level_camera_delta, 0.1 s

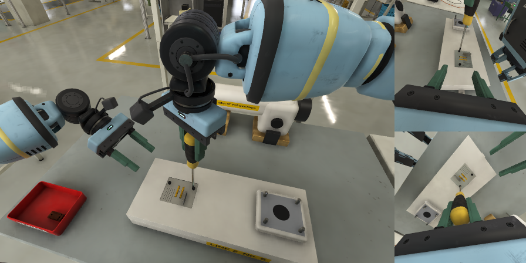R -9 296 248, -1 100 0, -70 -1 72, 29. L -145 390 300, 77 52 -35, -41 -1 -91, 59. Base. Head 6 45. Camera 528, 0 70 71, 100 0 0

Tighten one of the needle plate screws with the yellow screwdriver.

R499500501500442499471 L500501500
